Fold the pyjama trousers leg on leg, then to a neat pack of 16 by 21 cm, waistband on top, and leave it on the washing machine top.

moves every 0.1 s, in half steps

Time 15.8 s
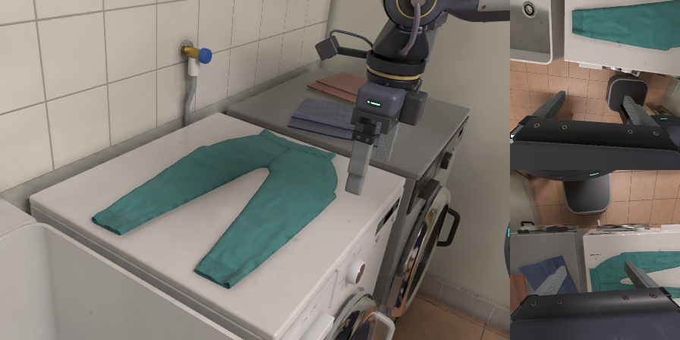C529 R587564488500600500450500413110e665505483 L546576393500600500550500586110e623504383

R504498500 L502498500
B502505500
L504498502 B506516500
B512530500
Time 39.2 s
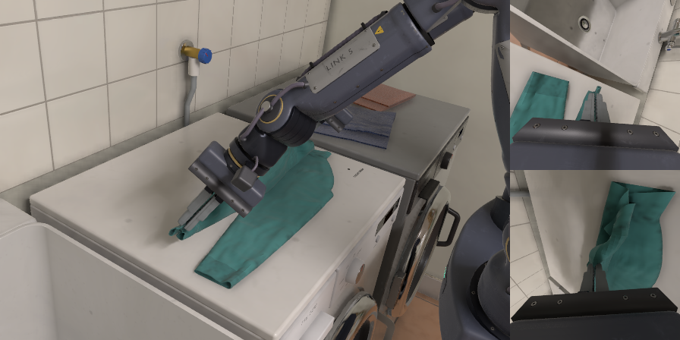C529 R531613495441581491581557483003e624514497 L482612407441581494420443521003e571509398

R481476513 L479476515
R486484509 L486482511
R496494502 L498494502
R508504496 L508504496
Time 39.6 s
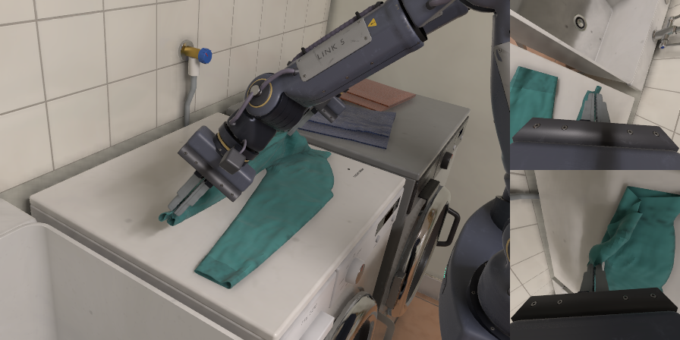C529 R527610497442581492581557483003e623514497 L479609409441581494420443521003e569509396

R516512491 L516512491
R518514491 L518516489
R522518489 L522522489
R523522487 L525524487
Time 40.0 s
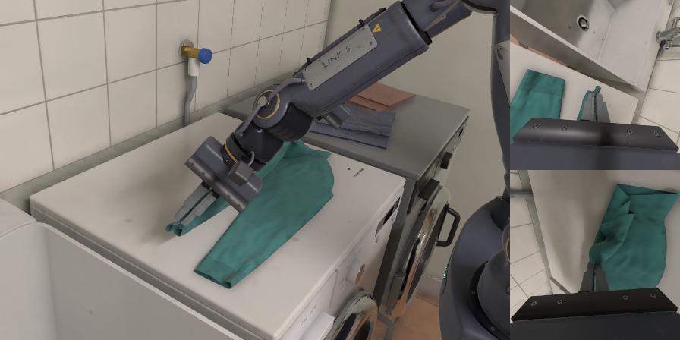C529 R530613495442581492581557483003e624514497 L482612408441581494420443521003e571510399

R527524485 L529526485
R527526483 L529528483
R527526483 L529528483
R527526485 L529528485
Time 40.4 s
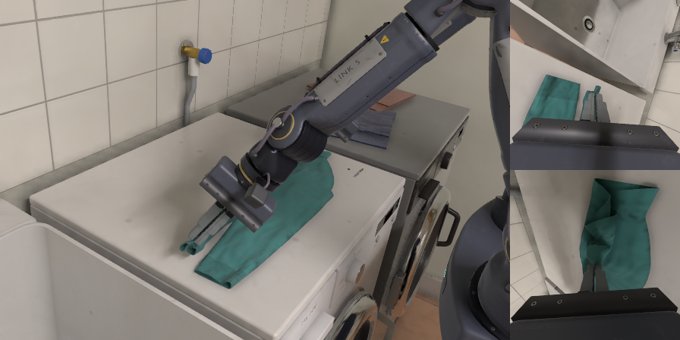C529 R536619492442581492581557483003e624514498 L488619404441581494420443521003e573511404

R527524485 L529526485
R525522485 L527524485
R521520487 L523522487
R520516489 L520518489500500500500
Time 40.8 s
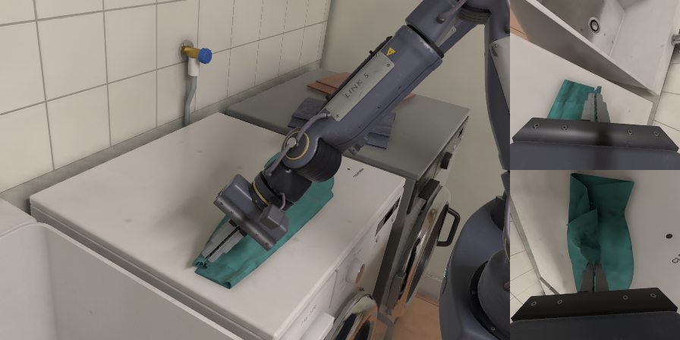C529 R541624489441581492581557483003e624515499 L494625401441581494420443521003e574514410

R516512491 L516514491
R512508493 L512508493
R506504496 L508504496
hold
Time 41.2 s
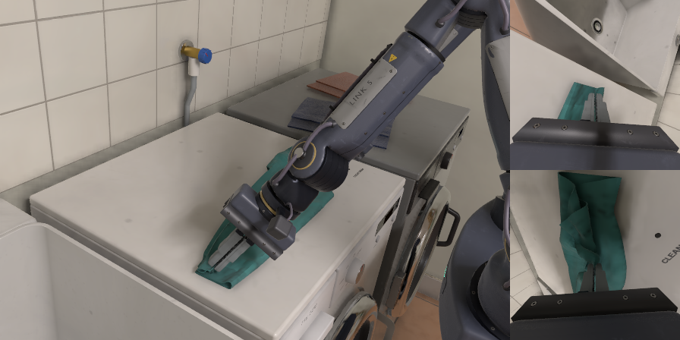C529 R544627488441581492581557483003e623516499 L496627400441581494420443521003e575515413

R502500498
hold
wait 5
R502498498498500500519 L502498498500500500519
R502496498 L502496498
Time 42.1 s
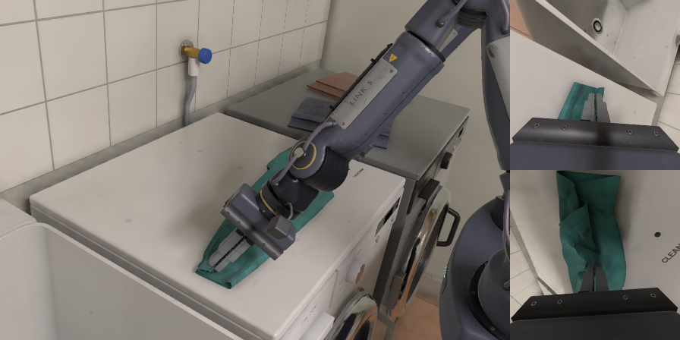C529 R544627487442581491581557482003e624516500 L496627400441581494420444521003e575515413

R502494500 L502494498
R504494498 L504492498
R510496494502500496500 L510492494502502498500
R516496491502504492500 L516492491502504494500
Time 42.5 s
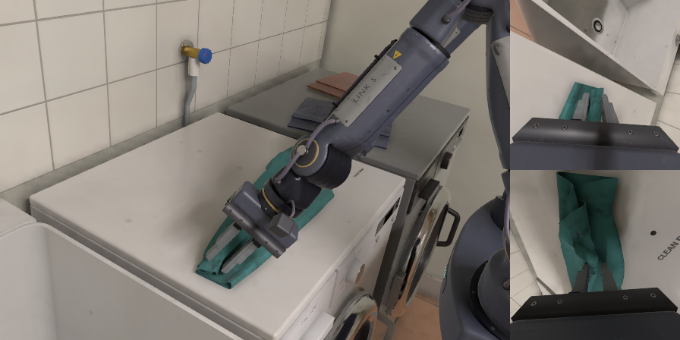C529 R545626487443582492582555482022e624515498 L497626399442581495420444522022e575514410

R521492487504508490500 L521490487504506490500
R527486487505510488500 L527486487505508486500
R529480487507512486500 L532482489505510484500
R528476489507514484500 L532476493505512484500
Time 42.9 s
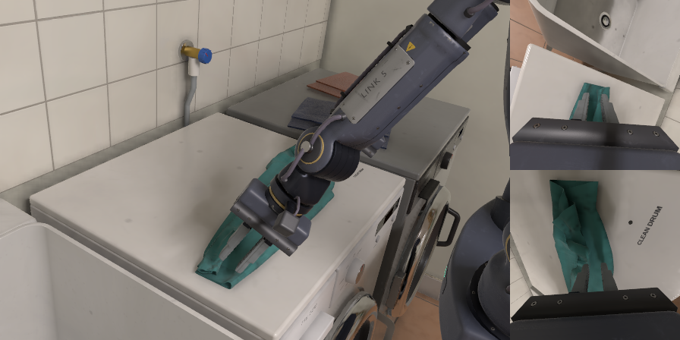C529 R551623484451587499585547478022e624508484 L503622397451587502416452526022e574506392

R526468493507514482500 L530470497505512484500e496476366
R524462497507514482500 L526464501507510482500e500486374
R520458499507514484500 L522460505505510484500e508494402
R516462503505512486500 L520464509505510486500
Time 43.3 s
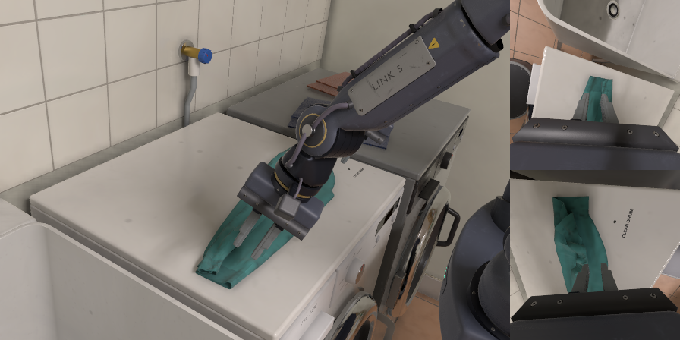C529 R555615484463593508588538470022e627502467 L508615398463592509413462531022e575502367

R510468506504508490500e510492462 L514470509504506490500
R506476504504506492500e507494472 L510478508504504492500
R506486502e503498486 L506488506
L504496502
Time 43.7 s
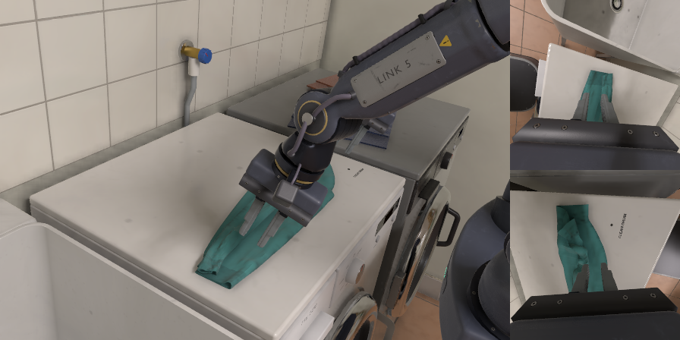C529 R556611484468594511588534468022e629501461 L510611399468594512412465532022e576502360

hold
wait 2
R502498500
R496498496500500500506 L500498502500502498506
R484500493498502498500 L494498508498502496500
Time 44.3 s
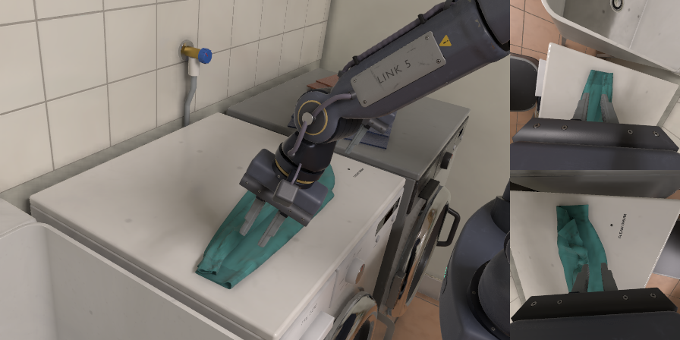C529 R556610484468594511588534468022e629501461 L510611399468594512412466533022e576502360

R469502487498504494500 L489500517498502494500
R459504484498504492500 L485502521496504492500
R451506478496504490500 L481504523496506490500
R447508478494506490500 L481506527496506490500
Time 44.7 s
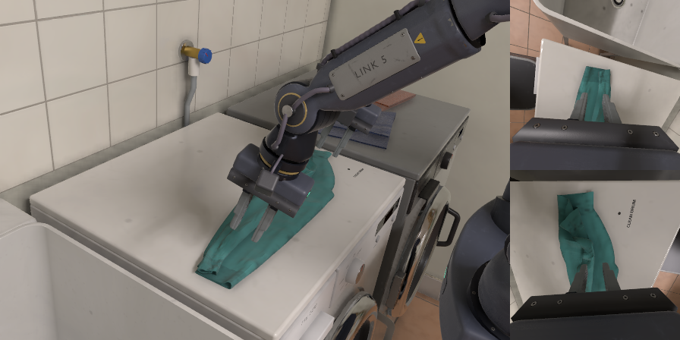C529 R547612481474596510589528464028e620504458 L506612403474596510411472536028e571504365

R447510478493508488500 L479510527493506488500
R447514476493508486500 L479512527493508486500
R449518480493508486500 L481516525493508486500
R455520482493508486500 L483518523493508486500
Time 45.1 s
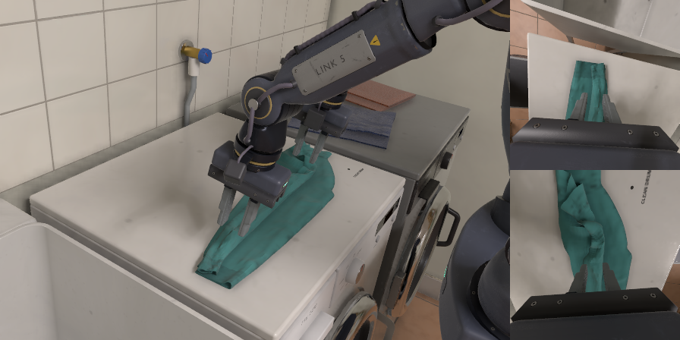C529 R535615476485599506589516458028e606512456 L502615409485599506411483542028e562508372

R465520485493508488500 L487520519493508486500
R474522489493508488500 L489522515493508486500
R480522493495506488500e458538496 L490520510495506488500
R484522495496506490500e466534495 L494520508496506490500
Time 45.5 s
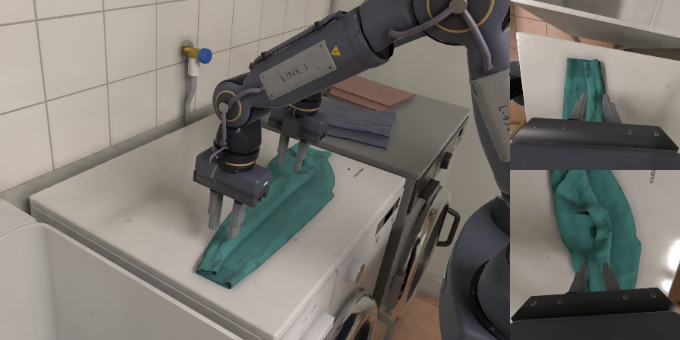C529 R528620474495600503588505452028e596521455 L498620412495600502412495548028e554514378

R490516496496504494500 L498516504496504492500
R496512498496504494500 L498514502498502494500
R500508500 L500508502498502498500
hold
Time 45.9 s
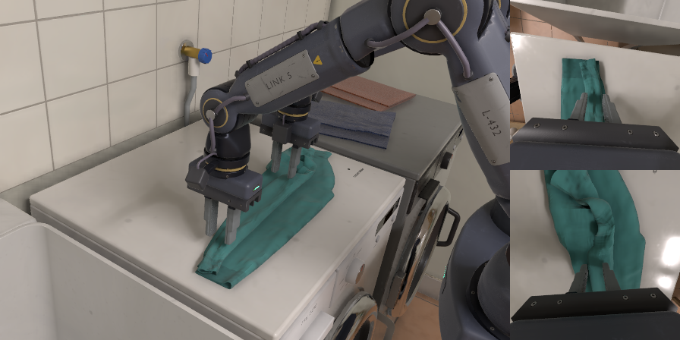C529 R526623473500600500586500450028e592525456 L497623413500600500413500550028e551517380

L502498500500500500500
R502498500
hold
R502500500 L502500502
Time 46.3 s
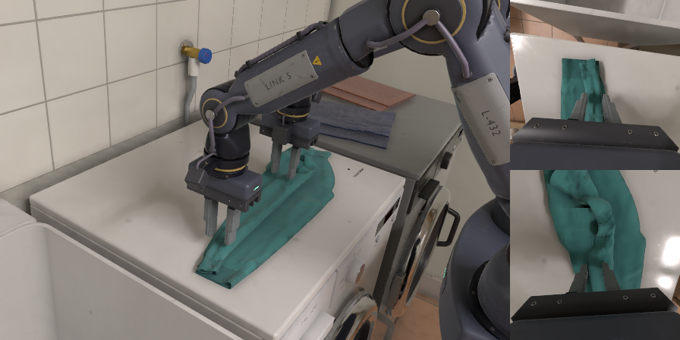C529 R526624473500600500586500450028e592525456 L497623413500600500413500550028e551517380

R502504502 L502502504
R502508502 L502506504500502500500
R500512502 L502510506
R500514502 L502514506
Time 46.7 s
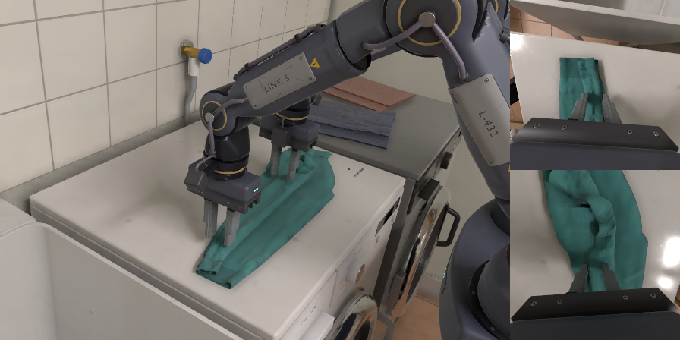C529 R526625473500600500586500450028e591526456 L497625414500600500414500551028e550518381

R500514504 L500514506
R500512504 L500512506
R500510502 L500508506
R502506502 L502504504
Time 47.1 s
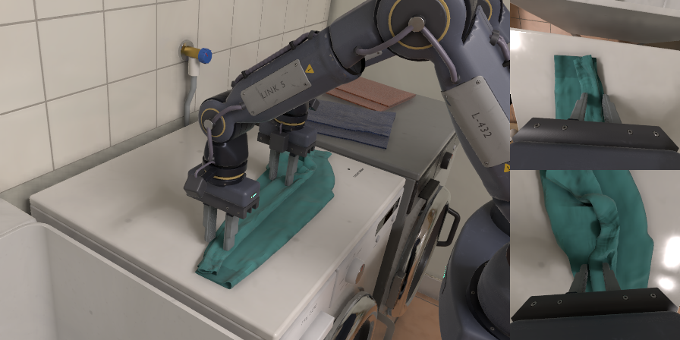C529 R526628474500600500586500450028e590528456 L497628415500600500414500551028e549519383

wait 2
L502498500
hold
R504500498500500500492 L504500498500500500492
R510500496 L510500496
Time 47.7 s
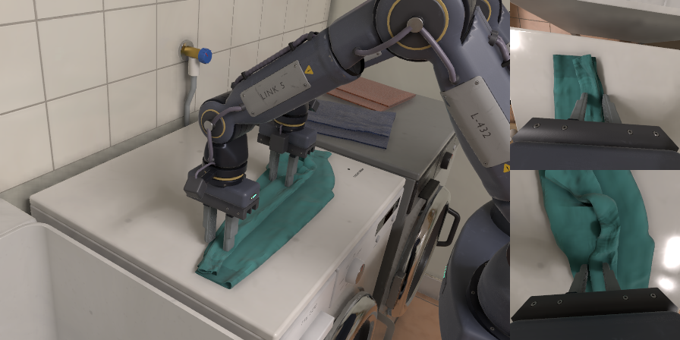C529 R526629474500600500586500450028e590528456 L497628415500600500414500551028e548520383

R512500493 L512500493
R512498495 L512498495
R510500498 L510500498
R506500500500500500492
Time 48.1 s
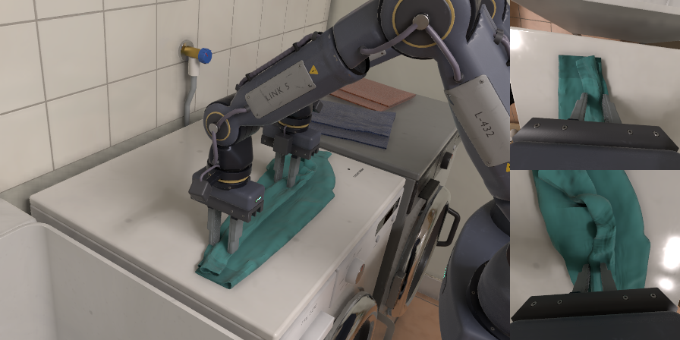C529 R528629473500600500586500450020e591526456 L499629414500600500414500551025e549519382

hold
R502498500500500500495 L502498500500500500492
hold
R502498500500500500497 L502498500500500502495
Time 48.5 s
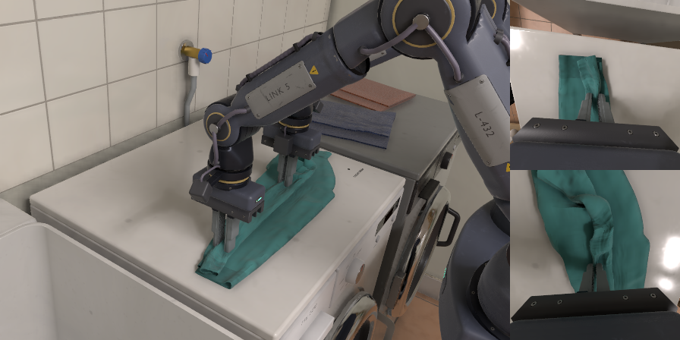C529 R528629472500600500586500450005e591526456 L499629414501600500414501551012e549519382

hold
L502498500500500500497
hold
hold
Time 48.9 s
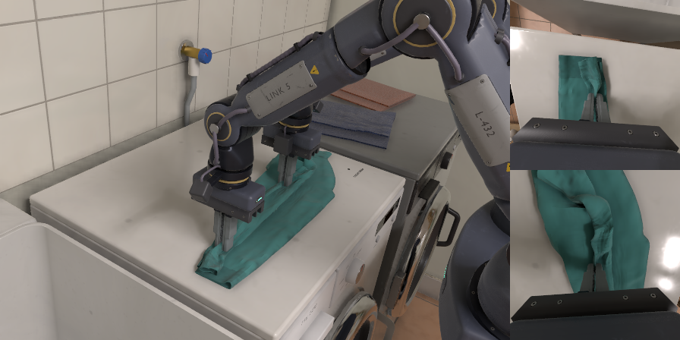C529 R528629472500600500586500450003e591526456 L499629414500600500414500551004e549518382

hold
R504494500500500504500 L504494500502498502500
R506486500502498506500 L504488500502498506500
R508478498504498508500 L504482498504498510500
R510474496506500510500 L506480498507500512500
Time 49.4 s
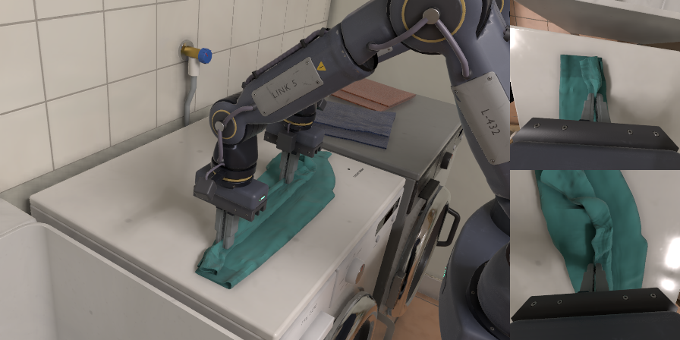C529 R528626472496600502587504450003e594523455 L499627414496600502413496550004e552516381

R512472495507500514500 L508480498507500512500
R512472493509500516500 L508480498509500514500
R516474493511500516500 L510482496509500516500
R518478491511500518500 L512484495509500518500
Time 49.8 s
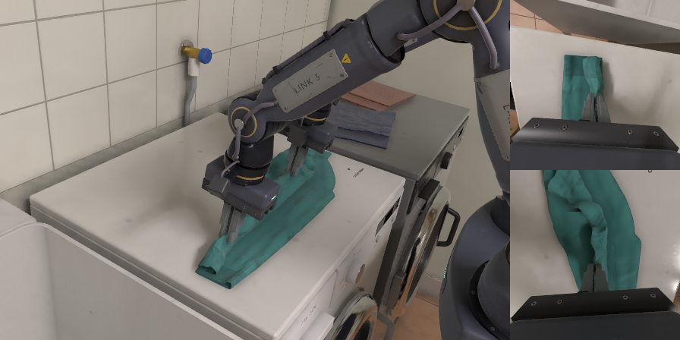C529 R531621471486599508586517451003e601517451 L501623413486599508414484549004e557512376

R520484491511500520500 L514486495511500520500
R524490491511500520500e534480462 L516490493511500520500
R526496489511500520500 L516496491511500520500
R525504487511500520500 L516502489511500520500
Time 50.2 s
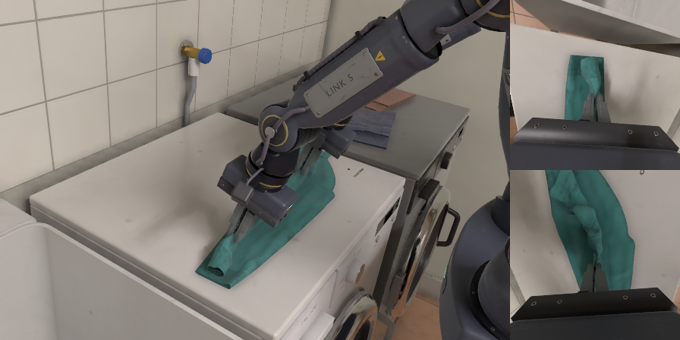C529 R535619469471594516582533453003e609512443 L503621412472595516418468547004e563507372

R525512487511500520500 L518506491511500520500
R525516487511500518500 L520510491511500520500
R525518487511502516500 L518512493511500518500
R525522487509502516500 L516512493509500516500
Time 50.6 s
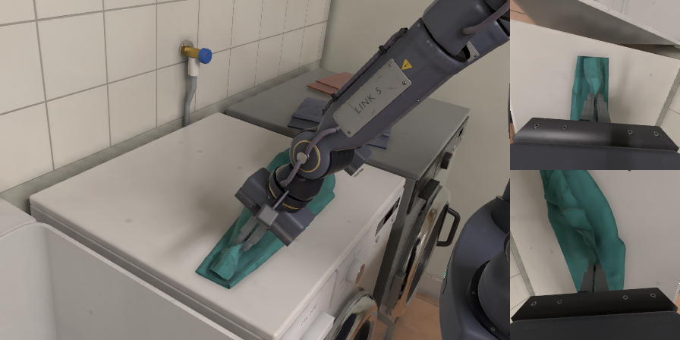C529 R540622465459588523576547456003e613511434 L507624410459588524424453544004e567506374

R522522491509500514500 L514514493507500514500
R520520493507500512500 L514512495507500512500
R516516493504500510500 L510510498504500510500
R512512493504500506500 L508508498504500508500
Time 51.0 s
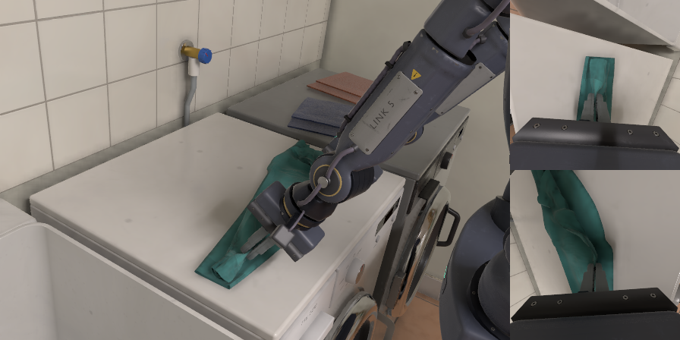C529 R544627463451583528572556458003e613514426 L509626408452583528428444542004e567506379

R508506498502500504500 Le499502514
hold
R502500500
hold
